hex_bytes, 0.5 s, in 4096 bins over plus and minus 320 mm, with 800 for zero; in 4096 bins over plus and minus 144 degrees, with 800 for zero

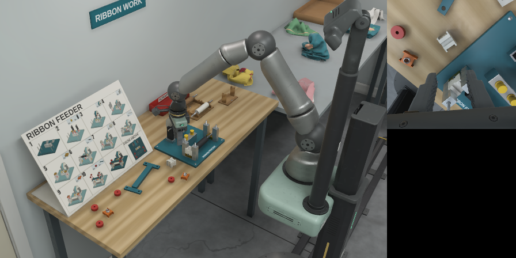R -50 1047 1398, 0 100 0, -29 0 96, 39. Base. Camera 1174, 1 58 81, 100 -1 0

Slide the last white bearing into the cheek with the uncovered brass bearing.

8BB7E79A37FE800678A4E800800800
